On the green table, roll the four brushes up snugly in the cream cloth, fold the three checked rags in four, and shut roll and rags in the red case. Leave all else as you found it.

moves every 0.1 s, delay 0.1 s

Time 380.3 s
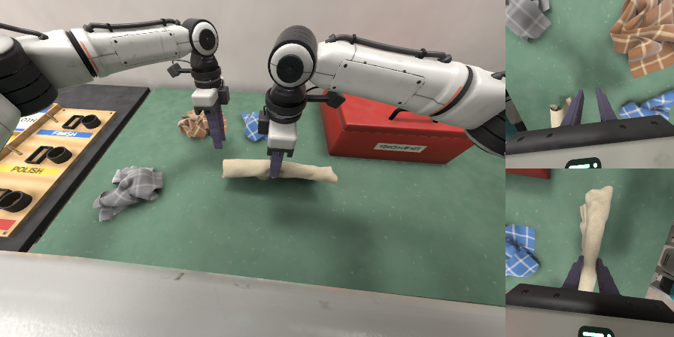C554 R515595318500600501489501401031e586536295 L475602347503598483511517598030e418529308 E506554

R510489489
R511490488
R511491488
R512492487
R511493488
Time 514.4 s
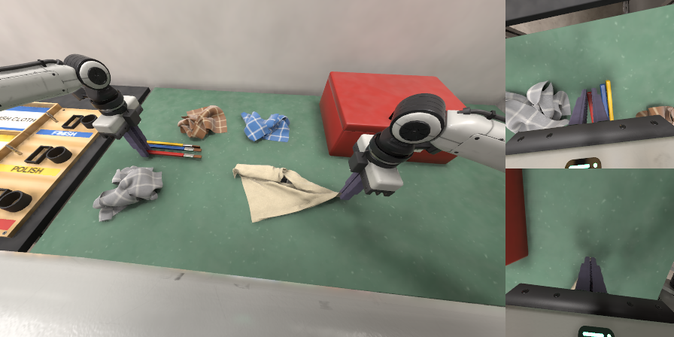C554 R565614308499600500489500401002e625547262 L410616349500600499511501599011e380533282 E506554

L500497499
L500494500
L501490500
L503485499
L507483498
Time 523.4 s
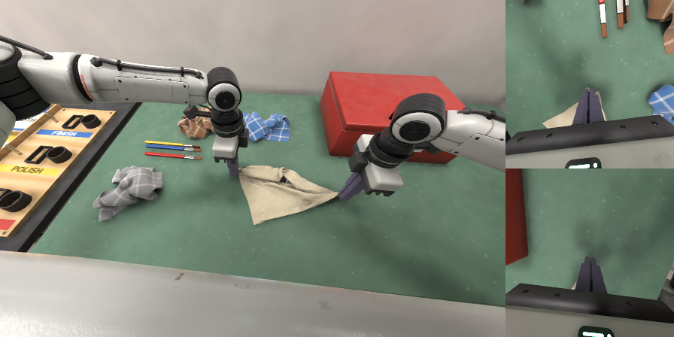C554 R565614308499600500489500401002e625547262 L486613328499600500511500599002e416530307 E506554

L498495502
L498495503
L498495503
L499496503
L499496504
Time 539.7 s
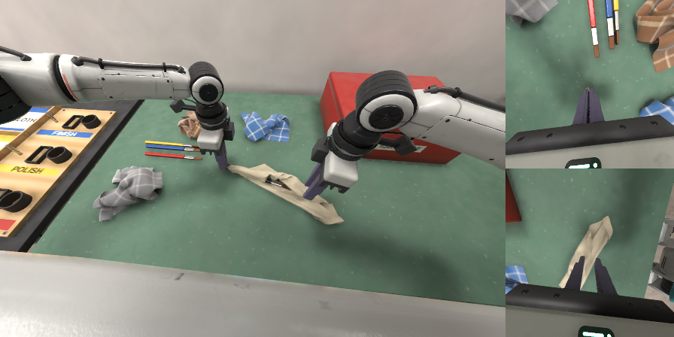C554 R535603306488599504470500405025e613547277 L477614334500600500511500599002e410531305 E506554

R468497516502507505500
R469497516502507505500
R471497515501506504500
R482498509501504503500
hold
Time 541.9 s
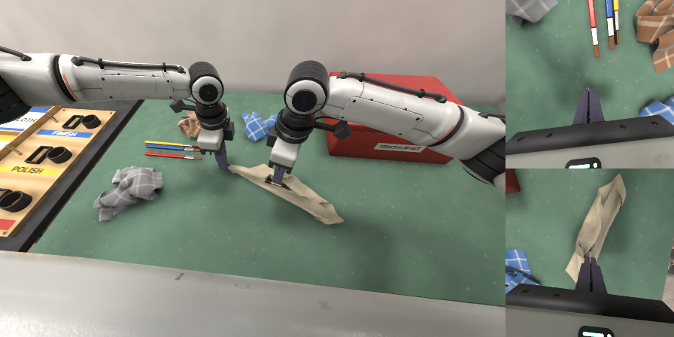C554 R518606317496600501464500407002e591547292 L477614334500600500511500599002e410531305 E506554

R500505500500500500495
R500506500
R500506500
R500506500
R500506500
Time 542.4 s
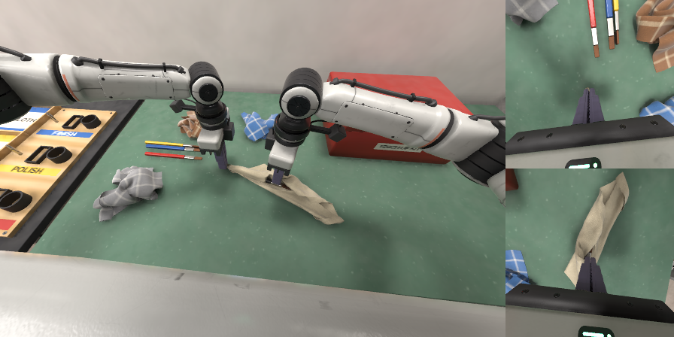C554 R518609317497600501465500406000e590549292 L477614334500600500511500599002e410531305 E506554

R500506500
R500504500
R500502500
hold
hold
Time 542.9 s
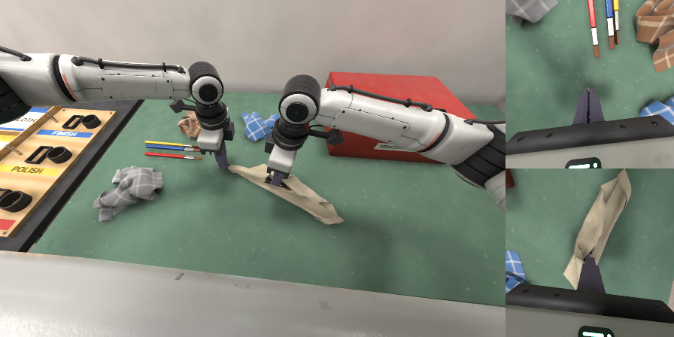C554 R518611317497600501465500406000e590550291 L477614334500600500511500599002e410531305 E506554

R500500500500500500510
R500500501
R500500502500500500516
R500500502
R501500502500500500521
R501500503
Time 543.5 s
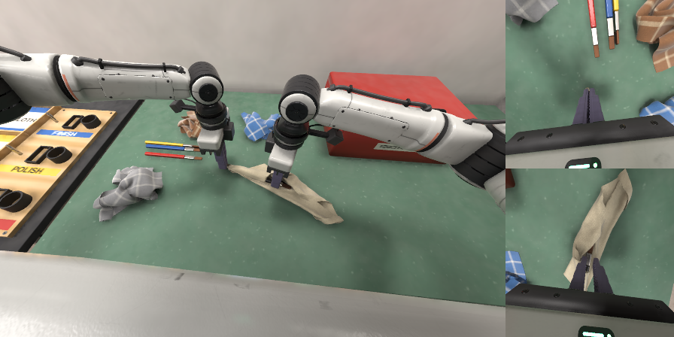C554 R518612318497600501465500406023e590550291 L477614334500600500511500599002e410531305 E506554

R501500503500500500507
R500499502
R500500502
R500502501
R500504500
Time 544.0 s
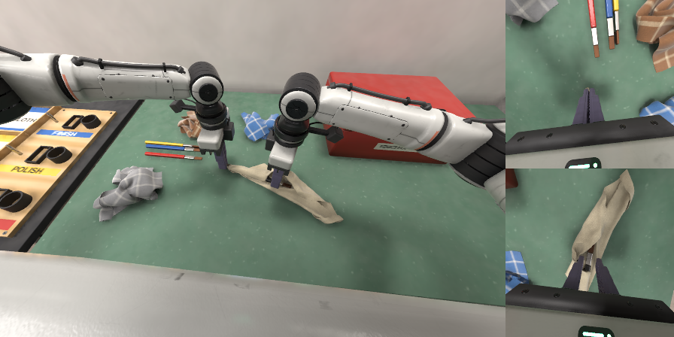C554 R518612319497600501465500406030e590550292 L477614334500600500511500599002e410531305 E506554

R500504500
R501505500
R501505500
R500504500
R500503500
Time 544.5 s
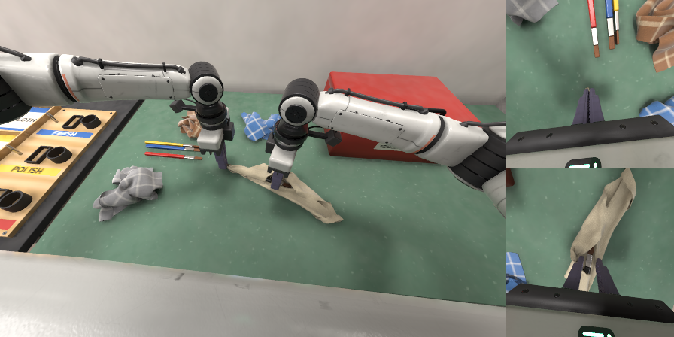C554 R518614319497600501465500406030e590551291 L477614334500600500511500599002e410531305 E506554

hold
hold
hold
R500500500500500500494
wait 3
R500500500500500500495
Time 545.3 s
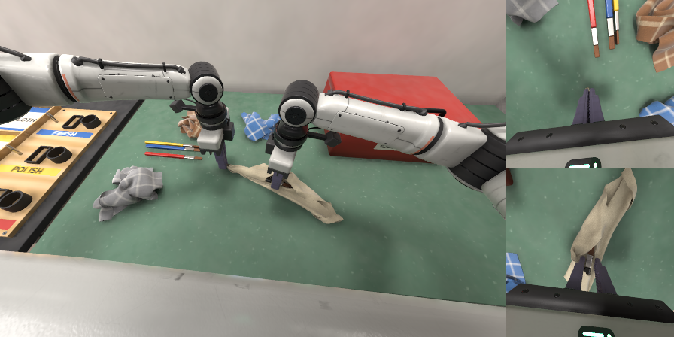C554 R518615319497600501465500406024e590551291 L477614334500600500511500599002e410531305 E506554

hold
hold
hold
R500500500500500500494
hold
R500500500500500500497
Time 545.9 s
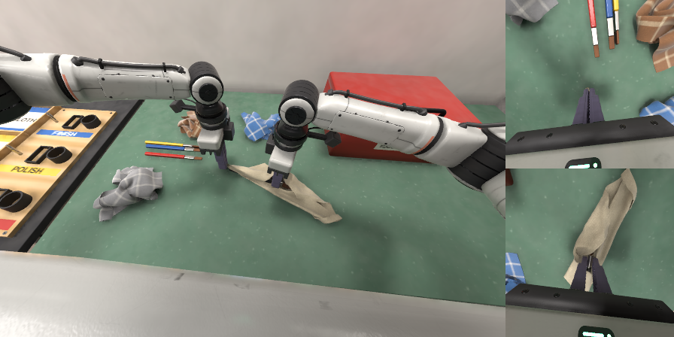C554 R518615319497600501465500406013e590551291 L477614334500600500511500599002e410531305 E506554

hold
hold
hold
R500500500500500499497
hold
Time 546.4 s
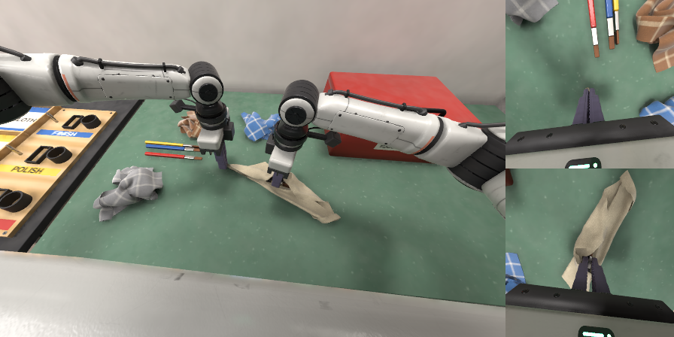C554 R518615319497600501465500406010e590551291 L477614334500600500511500599002e410531305 E506554

R500500500500500500500
hold
R500500500500500500497
hold
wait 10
R501498499
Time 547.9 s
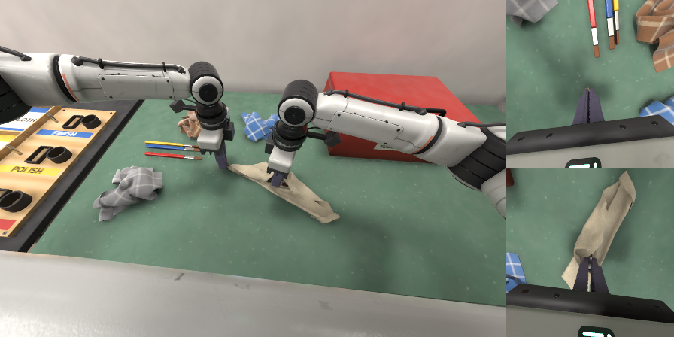C554 R518614319497600501465500406007e590551291 L477614334500600500511500599002e410531305 E506554

R502496499
R502495499
R502495499
R502494499
R502494500
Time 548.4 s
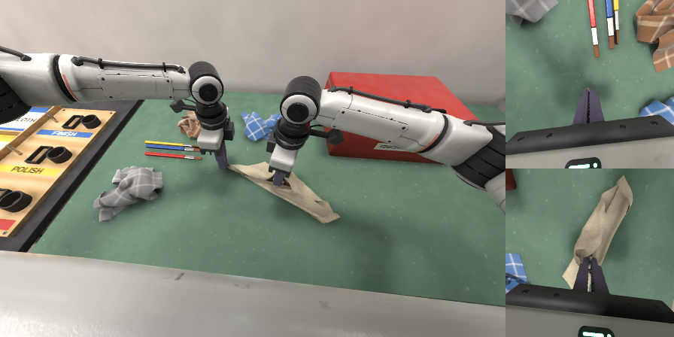C554 R519612318498600501465500406007e591551291 L477614334500600500511500599002e410531305 E506554

R502494500
R503495499500499501500
R504496498
R505497498
R505498498e506496498
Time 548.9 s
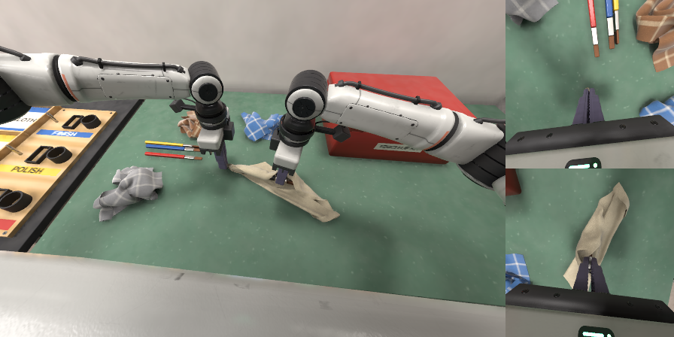C554 R521610318497600501465500406007e592549291 L477613334500600500511500599002e410531305 E506554

R505499498
R505499498
R505498498
R506498498
R506499498
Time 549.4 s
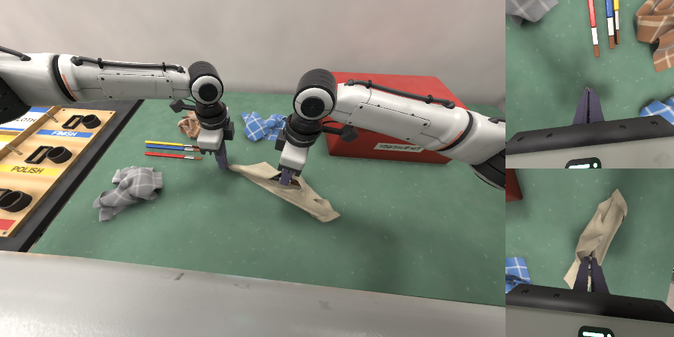C554 R523609317497600501465500406007e595548289 L477614334500600500511500599002e410531305 E506554

R506499498
R506499498
R505498498
R505498498500500500500
R506499498
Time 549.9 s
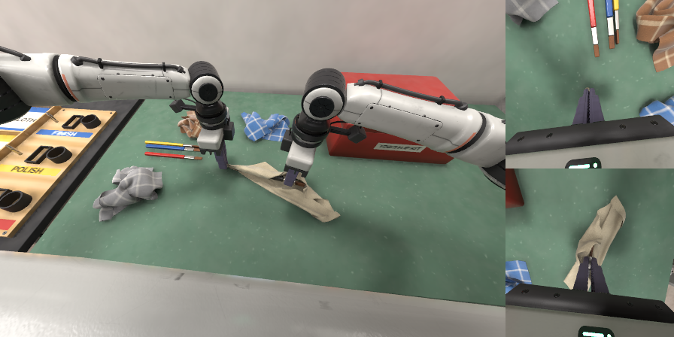C554 R526608316496600501465500406007e598548288 L477614334500600500511500599002e410531305 E506554

R506499497
R506499497
R506499498
R506498498
R506498497
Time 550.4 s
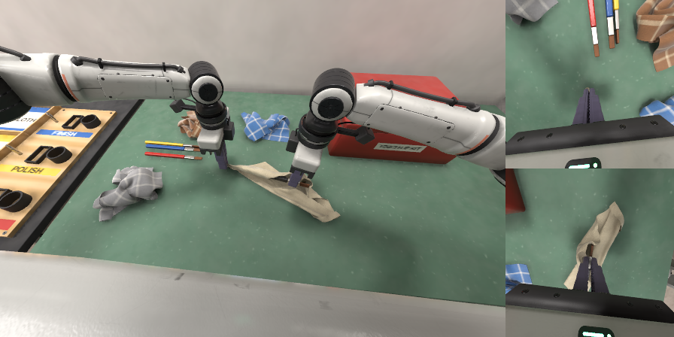C554 R529608315496600502465500406007e601548286 L478613334500600500511500599002e410531305 E506554

R506498498
R507499498
R507499498
hold
hold
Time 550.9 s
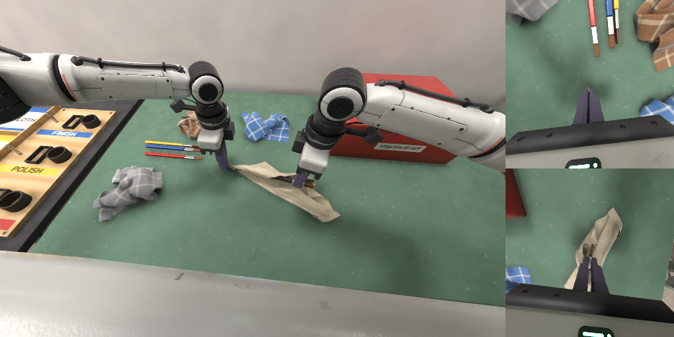C554 R532607314496600502465500406007e603547285 L478613334501600500511500599002e410531305 E506554

hold
hold
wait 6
R501499499
R502498499
R504496499
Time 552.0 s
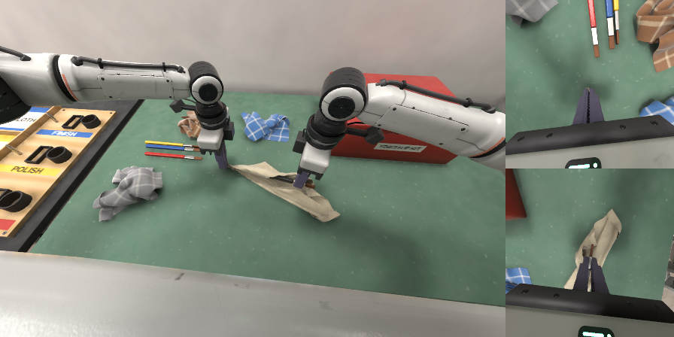C554 R532607314496600501465500406007e604547285 L477614334500600500511500599002e410531305 E506554

R504496498
R505496498
R505496498
R505496498
R505496498
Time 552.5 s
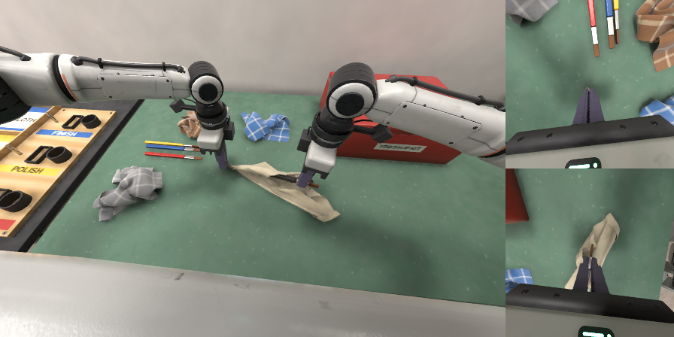C554 R534605313496600502465500406007e605546284 L478613334500600500511500599002e410531305 E506554

R505496498499501499500
R506496498
R506497498
R506498498
R507498498
